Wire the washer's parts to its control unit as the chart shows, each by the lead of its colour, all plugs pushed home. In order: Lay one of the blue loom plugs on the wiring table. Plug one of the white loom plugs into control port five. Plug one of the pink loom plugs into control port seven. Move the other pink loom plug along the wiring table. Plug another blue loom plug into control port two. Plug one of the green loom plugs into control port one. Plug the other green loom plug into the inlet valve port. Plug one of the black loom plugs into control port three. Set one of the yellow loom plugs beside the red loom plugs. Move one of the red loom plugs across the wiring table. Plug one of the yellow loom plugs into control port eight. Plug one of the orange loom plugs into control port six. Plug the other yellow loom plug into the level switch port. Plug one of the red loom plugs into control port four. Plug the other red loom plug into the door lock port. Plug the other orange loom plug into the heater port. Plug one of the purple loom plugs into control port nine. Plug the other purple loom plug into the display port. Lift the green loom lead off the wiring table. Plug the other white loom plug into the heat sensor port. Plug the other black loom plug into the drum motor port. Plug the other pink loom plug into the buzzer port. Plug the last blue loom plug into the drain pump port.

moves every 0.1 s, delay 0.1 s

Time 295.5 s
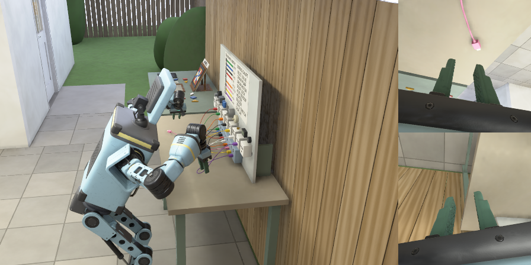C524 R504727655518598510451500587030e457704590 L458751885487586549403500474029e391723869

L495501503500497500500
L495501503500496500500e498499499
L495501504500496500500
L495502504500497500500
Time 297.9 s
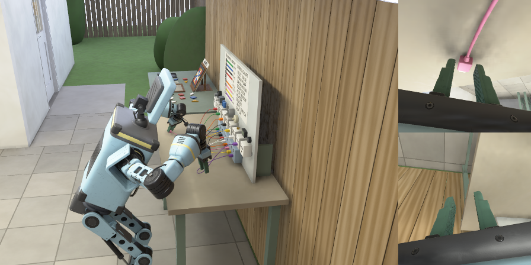C524 R504727655518598510451500587030e457704590 L446783902461586532437500422029e393725869

hold
L500499500
hold
hold
L500500500500499500470
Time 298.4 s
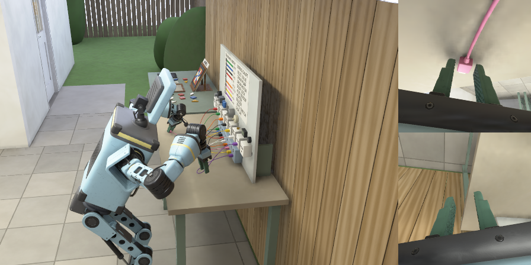C524 R504727655518598510451500587030e457704590 L446783902461586532437500423029e393725869

hold
hold
hold
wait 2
L500490498500502500500
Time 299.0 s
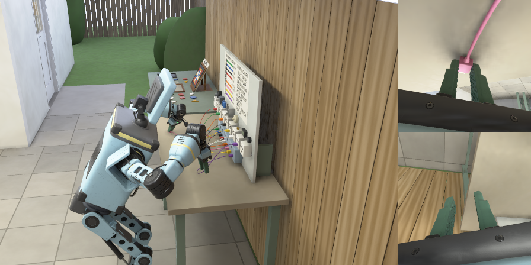C524 R504727655518598510451500587030e457704590 L446783902461586531437500422019e393725869

L501479495500505500500
L507474486500512500500
L514473477500521500500
L519473471500527500500
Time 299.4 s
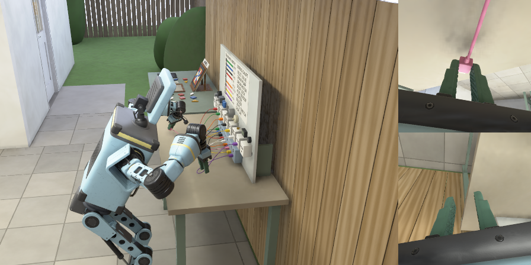C524 R504727655518598510451500587030e457704590 L448774898466586537427500431019e390724869

L521474468499529500500
L521476467499529500500
L522477466500529500500
L522479464500530500500
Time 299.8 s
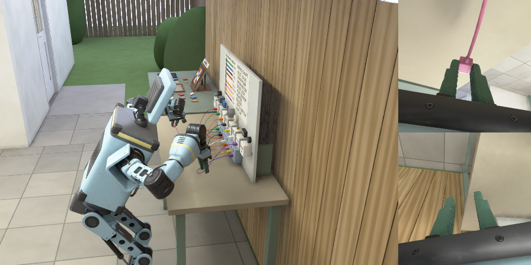C524 R504727655518598510451500587030e457704590 L457763884485586548405501469019e389723869

L522482462499530501500
L522486460499530501500
L522489459499530500500
L521491458500530500500
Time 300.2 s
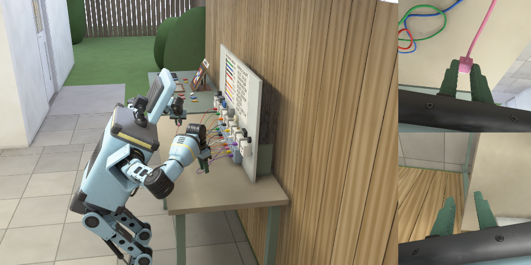C524 R504727655518598510451500587030e457704590 L466756867507586550401500514019e393722869

L521493456500530500500
L521494455499530500500
L521493456499530500500
Re499500500 L520493455499530500500e518495500
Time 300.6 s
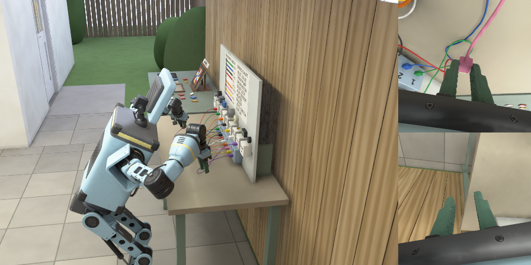C524 R504727655518598510451500587030e457704590 L475752847528586542418499557019e400722869

L520494454499530500500
L520493454499529499500
L520494453499529500500
L522494452500527500500
